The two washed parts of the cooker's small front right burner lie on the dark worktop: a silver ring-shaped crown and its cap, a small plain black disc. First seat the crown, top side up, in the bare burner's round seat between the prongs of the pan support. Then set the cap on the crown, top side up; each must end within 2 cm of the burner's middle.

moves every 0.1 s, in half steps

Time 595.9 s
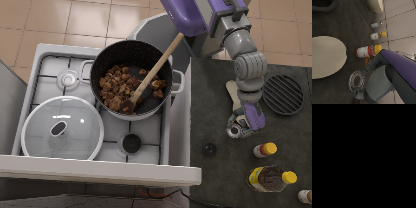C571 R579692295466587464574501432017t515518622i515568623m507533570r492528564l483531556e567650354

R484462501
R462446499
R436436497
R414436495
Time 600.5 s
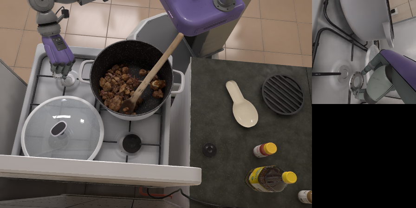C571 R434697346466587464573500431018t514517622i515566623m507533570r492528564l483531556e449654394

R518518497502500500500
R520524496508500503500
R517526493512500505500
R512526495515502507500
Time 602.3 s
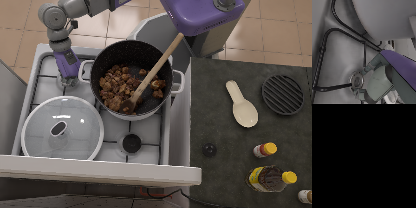C571 R438708344461589477572514432018t513517622i515566623m507533570r492528564l483531556e456659387

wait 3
Rt502515497i501491498
Rt501507499i501496500
Rt500499500i500499500r500500501
Ri500499500r500500501
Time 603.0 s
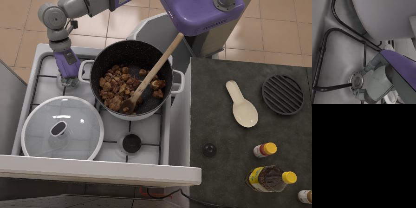C571 R438708344461589477572514432019t513516622i515567623m507533570r492528565l483531556e456659387

Rt500498500i499500500r500500499
Rt500499500i500501500r500500499
Rt500498500i500502500
Rt500495500i500506500m500500502r500500501l500500501
Rt501494500i500512500m500500506r500500505l500499505
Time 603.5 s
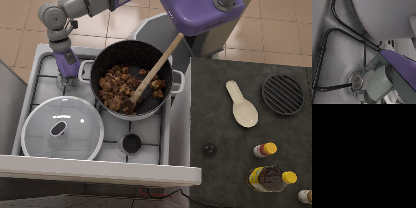C571 R438708344461589477572514432022t513513622i515569623m507533571r492528565l483531556e456659387

Rt501493500i500515500m500500509r499502509l500499508
Rt501493500i500513500m500502510r499501506l500500506
Rt501496500m500502506r499501504l500501508
Rt501499500m499503507r500501503
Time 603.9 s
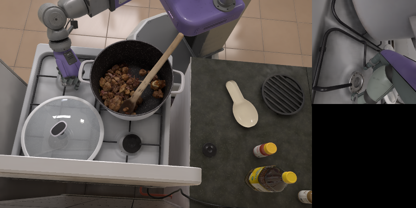C571 R438708344461589477572514432039t514506622i515585623m507534581r491529573l482531564e456659387

R500496502t501502500m499502505r500501503l500501506
Rt500503500r500501503l500502504
R498492502498500500500m500501502r500501502l500501502
R496484504496500498500l500501502
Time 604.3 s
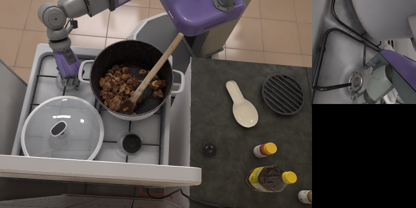C571 R438708344461589477572514432038t515508622i515586623m506536586r491531578l482532569e455659387

R487470509492502493500
R475460512489502487500
R467452515489502487500
R461446517491502491500
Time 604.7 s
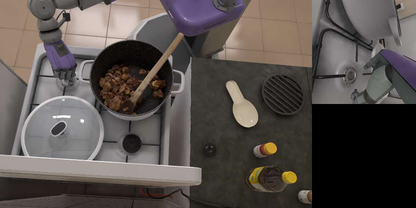C571 R433700346467590471572504430037t515508622i515586623m506536586r492531578l482532570e449654391

R467448515
R475458512498500498500
R487472507
hold
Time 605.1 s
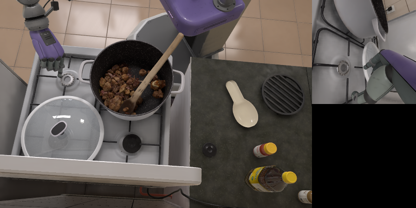C571 R428691348469590469572501430037t515508622i515586623m506536586r492531578l482532570e443648393

R500496502
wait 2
Ri500501500
Rt500496500i500506499
Rt500489500i500512497
Rt500484500i500515497
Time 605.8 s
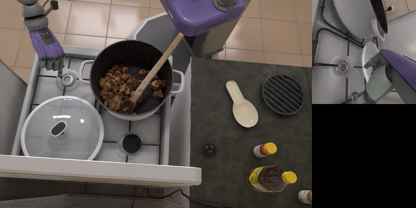C571 R428691348469590470571501430044t515505623i515591622m506536586r492531578l482532570e443647393

Rt500485500i500512497
Rt500491499
hold
hold
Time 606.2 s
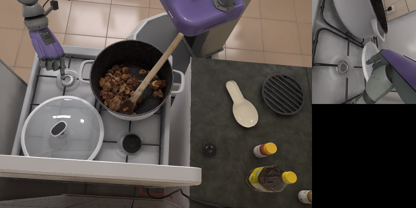C571 R428691348469590470571501430064t515491622i515603619m506536586r492531578l482532570e443647393

R500494500
R502476494500504500500t500504500i500497501
R507456485500508498500t500507500i500493502
R519438461500514496500t500510500i500491503
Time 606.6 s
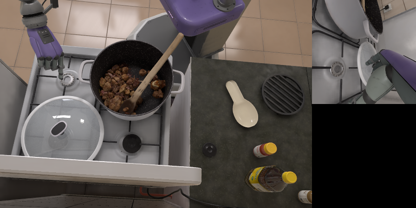C571 R429685345468590471569501427057t515495622i515599620m506536586r492531578l482532570e444643392

R531426440500518496500t500510500i500490503
R544428427500518498500t500510495i500491498
R552436424500518498500t500512489i500491493
R562446423498520496500t501510488
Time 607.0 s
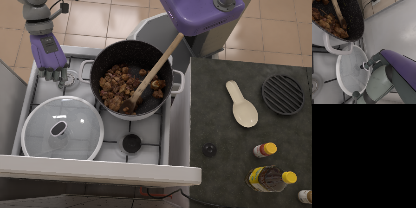C571 R438670330467591477558500418036t515510615i515586618m506536586r492531578l482532570e453631380

R572452425498520496500t500502496i500496493
R582458430500520496500t500502496i500496493
R587464435500518496500t500504498i500495499m500500499r500500499
R593472441498518496500t500502497i500500499m500500501r499500500
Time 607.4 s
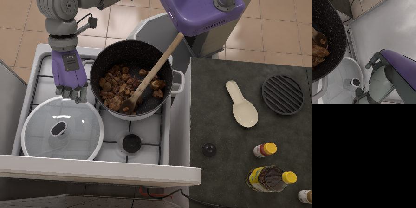C571 R456662314466593483545499411029t515514610i515581612m506536586r492532578l482532570e470624367

R598478448498520496500t500502499i500498499m500500501r500500499
R600484454498520496500t500499499i500501497m500500501r500499500
R604490458500518498500r500499500
R607498462500518496500
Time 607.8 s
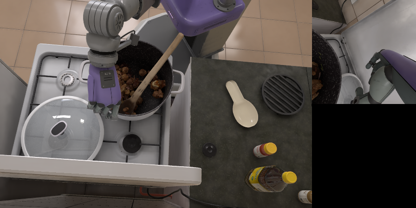C571 R478660304466593488531499405030t515514608i515582609m506536587r491531579l482532570e491621358

R607502466500518496500t500499500
R607506470500518496500r500500499
R609512470498520496500
R609518472498520496500
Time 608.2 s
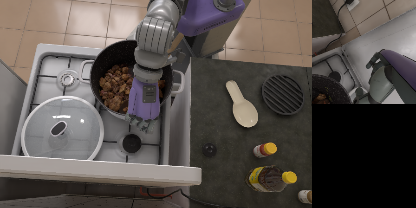C571 R502662297467594493517498401031t515513609i515582609m506536587r491531578l482532570e513623352

R606522474500518496500
R608526474500518494500
R604532476500520494500
R602538476500520496500
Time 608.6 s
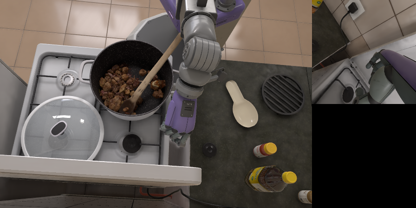C571 R525669292469595498502499400031t515513609i515582609m506536587r491531578l482532570e534627346

R600542474500518496500
R598548474500518496500
R592552475500518496500
R588562473500520494500
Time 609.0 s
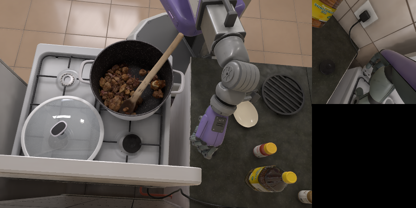C571 R546680286471596503488499401031t515513609i515582609m506536587r491531578l482532570e554635338

R578568474500520494500
R562572477500516496500
R541568483500514496500
R521554492
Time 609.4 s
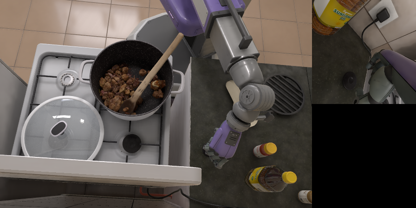C571 R558695282475597507476501403031t515513609i515582609m506536587r491531578l482532570e567647331

R506538498500504498500
R500520502
hold
hold
hold
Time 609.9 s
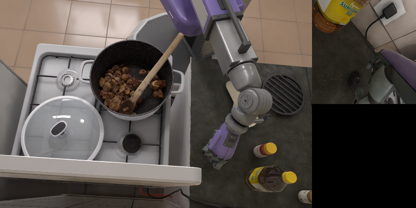C571 R558699282475597507475501403031t515513609i515582609m506536587r491531578l482532570e568652331

hold
hold
R498498500
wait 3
R498500502500504500500t500501500i500499499
R496504504498508498500t500504499i500495499m500500498r500500498l501500500
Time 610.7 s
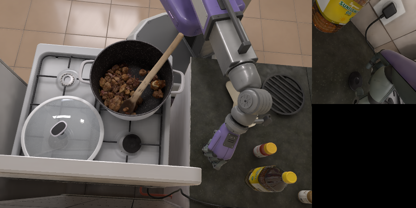C571 R558699281476597507474501403030t515513609i515582609m506536587r491531578l482532570e568652330

R496508506498510494500t500501499i500499498m500500499r500500499l500500501
R496510506498512494500t500502500i500497500
R498510504498510496500t501506499i501493498m500499497r500499497l501500498
R498510502498508496500t501500500i500499500m500500501r500501500l501500501
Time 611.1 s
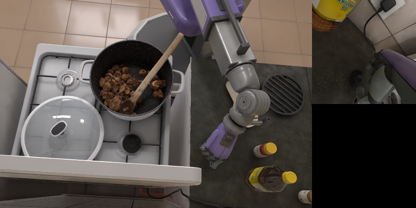C571 R558702282480598508467501406025t515517608i516578608m506536586r491531578l482532570e568653330

R498508502498508496500t500503499i500497499m500499499r500500498l501500499
R498508502498508496500t500498499i500504498m500501502r500500501l500501502
R498510502i500503498
R498510502500502500500r500500501
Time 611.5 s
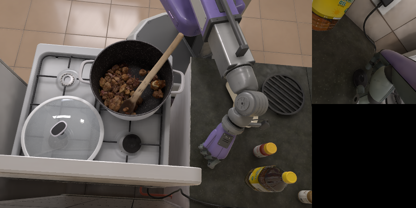C571 R557704282483598508462501408025t516517607i516578606m506536586r491531578l482532570e568655330

R498510502t500499500
R500510502
R500510502
R500508502
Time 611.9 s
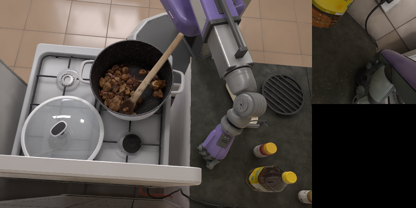C571 R557707282482598508462501408026t516517607i516579605m506537586r491531579l482533570e568657330

R500498502
Ri500500501
R498498500t500499500
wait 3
Rt500501500
R500500502t501504498i501497499
R500502502t501505498i501496499
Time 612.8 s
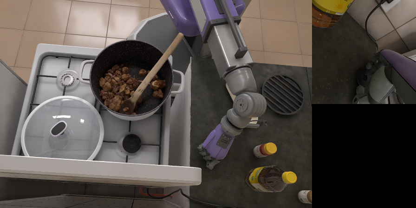C571 R557706282482598508462501408025t516517606i516579606m506537586r491531579l482533570e568657330

hold
Rt500501500i500499500r500500499l501500500
Rt499502500i500496499m500498496r500499496l501499497
hold
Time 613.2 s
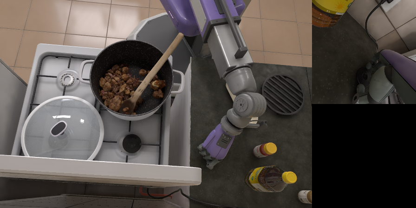C571 R557707282482598508462500408022t516519606i516578605m506536585r492531577l482532569e568658330

Rt500504499i501494498m500498496r500499496l502499496
Ri501495499m500498496r500499496l502499496
Rm500498496r500499496
Rm500499496r500499496l501499496
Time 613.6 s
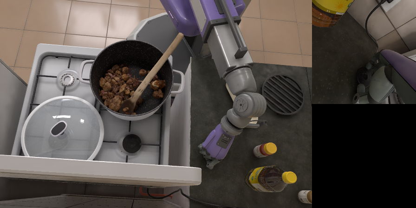C571 R557707282482598508462501408020t516520605i517578605m506533579r492530572l483531564e568658330

Rm501499496r500499496l501500497
Rm501499496r500499496l501500497
Rm500499496r500499496
R498494500m500500497r500499496l500500498
R498488500
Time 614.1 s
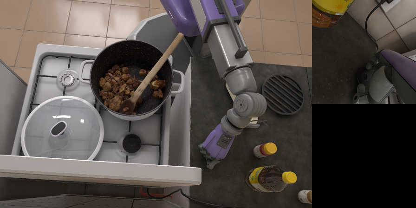C571 R557706282482598508462501408019t516520605i517576605m507532574r492528568l483530560e568657330

R498482502
R500480502t500504499i500496500m500500499r500501498
R500476502t500504499i500497500m500500499
R500476502i500497500r500501498
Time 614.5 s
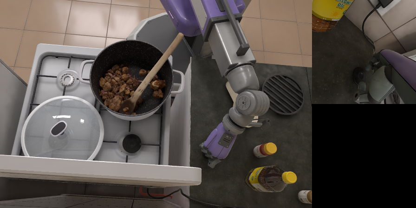C571 R557702282482598508462501408012t516525604i517572604m507532573r492529567l483531559e568654330

R498484502t501500500i500499501m499504514r499503511l499502512
Rt501502500i500496501m499504514
R498498500t501502500r499502509
Rt500504500i500495500
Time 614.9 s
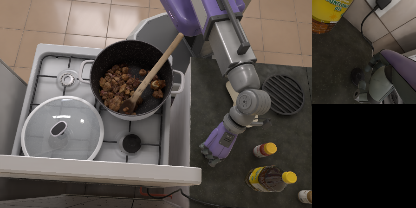C571 R557701282482598508462501408010t517527604i517568605m506536586r491531578l482532570e568652330

R500498502i501495500
Rt500503500i501495499
Ri501495499
Rt500502500i500495499
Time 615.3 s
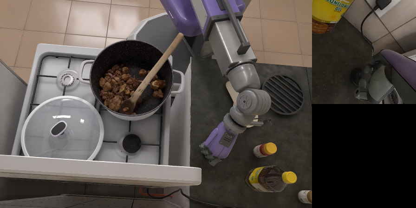C571 R557701282482598508462501408004t517531604i519562605m506536587r491531578l482532570e568652330

Rt500502500i500495499
Rt500503500i500495499
Rt500504500i501495499
Rt500504500i501495499
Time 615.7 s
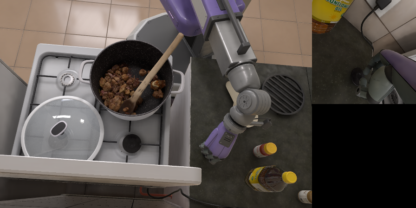C571 R557701282482598508462501408000t517534604i519556603m506536587r491531578l482532570e568652330

Rt501504500i501496499
Rt500504500i500497499
Rt500499499i499506501
Rt500495499i498510502
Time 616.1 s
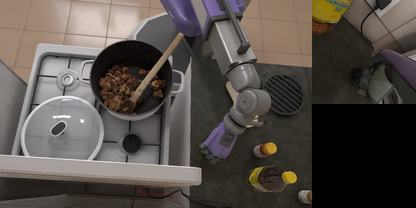C571 R557701282482598508462501408000t517537604i519556603m506536587r491531578l482532570e568652330

Rt500491501i498513502
Rt499489500i498512501
Rt499489502i499511501
Rt499489503i499511500
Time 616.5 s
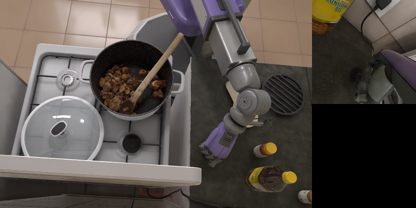C571 R557701282482598508462501408014t517524605i517571605m506537587r491531578l482532570e568652330

Rt499489503i498510502
hold
Ri499504501
Rt500499500
R498500500
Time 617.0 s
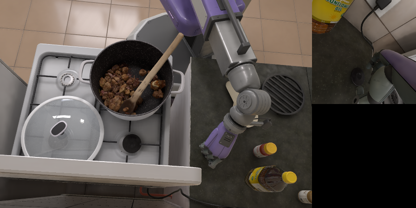C571 R557701282482598508462501408028t516515607i516580607m506537587r491531578l482532570e568652330

R494508494498500500500
R493516491
R494520494498500500500
R496518498498500500500
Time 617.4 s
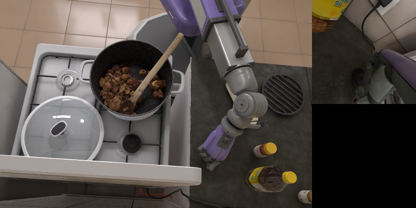C571 R557704281482598507462500408027t516516607i516580607m506537587r491531578l482532570e567655329

R498516500
R500510500
hold
hold
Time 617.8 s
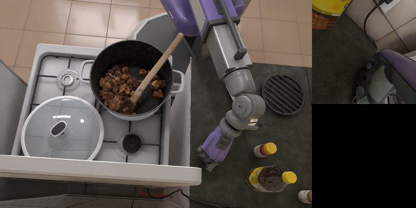C571 R557706281482598507462499408028t516516607i516580607m506537587r491531578l482532570e567657329

R498500502t500501499i500499499
Rt501504498i501496499
Rt501505498i501495499
Rt501504498
R500500502t500501500i500499499
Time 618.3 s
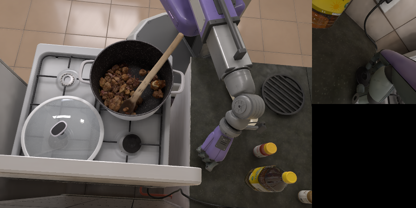C571 R556706281482598507462499408023t517520606i516578606m506536587r491531578l482532570e567658329

Rt499503500i500496499m500499497r500499497l501500498
Rm500498496r500499496l501499497
Rt500505499i501494498m500498496r500499496l501499496
Rm501498496r500499496l501499496
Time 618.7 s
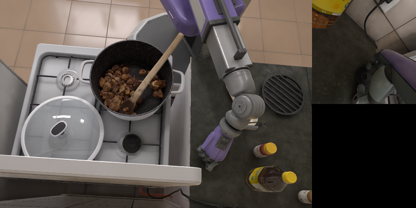C571 R556707281482598507462499408021t516520606i516577605m506535583r491531575l482531567e567658329

Ri501495499m501499496r500499496
Rr500499496
Rm500500497
hold
hold
R498498500
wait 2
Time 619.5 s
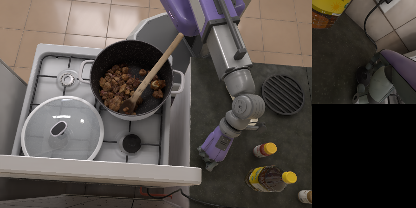C571 R556706281482598507462499408020t516520606i517577605m507534578r492530572l482531564e567658329

R500498502
hold
hold
R498496502
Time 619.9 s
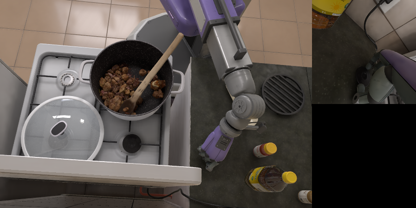C571 R557706281482598507462499408020t516520606i517577605m507534578r492530572l482531564e567658329

hold
hold
R500498500t500505499i500495499r500500498l501500500
Rm500499499r500500497l501500499
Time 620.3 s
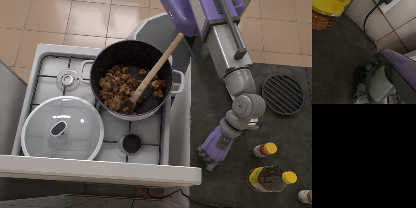C571 R557706281482598507462499408019t517521605i517575605m507534578r492530572l483531564e567657329

Rt501506498i501494498m500499497r500500496l501500498
R498496502t501507498i501493498l501500498
Rt500508498i501492498m500500496r500499496l501500498
Ri501491497m500500496r500499496l501500498
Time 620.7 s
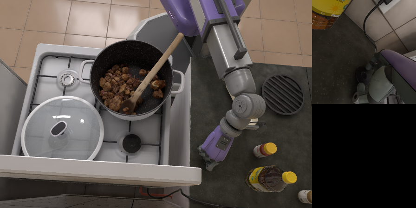C571 R556706281482598507462499408017t517522605i517576605m507533575r492529568l483531560e567657329

Rt500509498i502490497r500500496l501500498
Rm500499497r500500496l501500498
hold
R500496502
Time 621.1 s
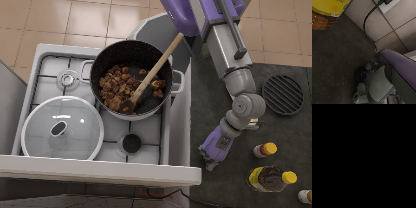C571 R556706281482598507462499408017t517522605i517576605m507532571r492529565l483530558e567657329

hold
R500494502
R498492500
R498492500
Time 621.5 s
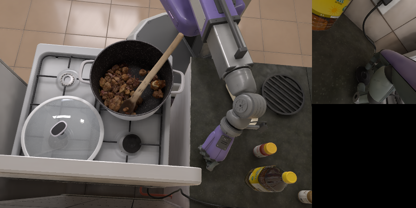C571 R556705281482598507462499408017t517522605i517576605m507532571r492529565l483530558e567656329

R500490502
R500488502
R500486502
R498482500
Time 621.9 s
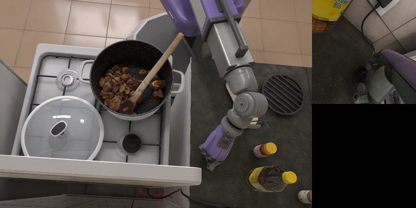C571 R557702281482598507462499408017t517522605i517576605m507532571r492529565l483530558e567654329

R500480500
R500480502
hold
R498494502
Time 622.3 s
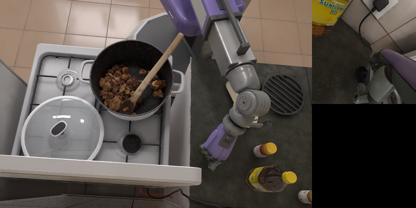C571 R556699281482598507462499408017t517522605i517576605m507532571r492529565l483530558e567652329

hold
hold
R496482502501498508500
R490462503505494514500
R471442506506490521500
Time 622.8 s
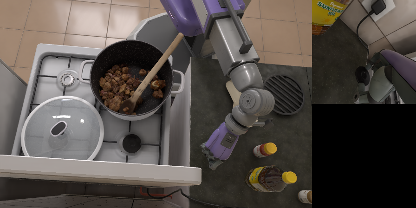C571 R555694281475597508464499407017t517522605i517576605m507532571r492529565l483530558e568649329

R449428510508486527500
R430426517508484527500
R418430520506484523500
R412438521503484516500
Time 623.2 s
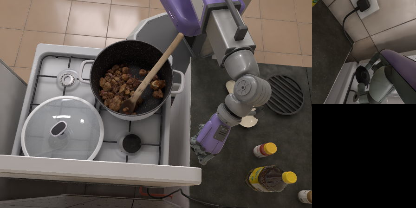C571 R539679284458590509476498403017t517522605i517576605m507532571r492529565l483530558e561639332

R406444525503482512500
R404450526501482510500
R401452528499484508500
R401458530500484504500
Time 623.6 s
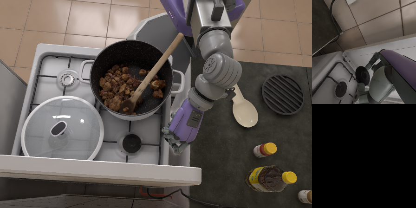C571 R518668289452587503489498401017t517522605i517576605m507532571r492529565l483530558e544631339

R399464532498484502500
R397468534498484502500
R397472536498484502500
R397478538498484500500
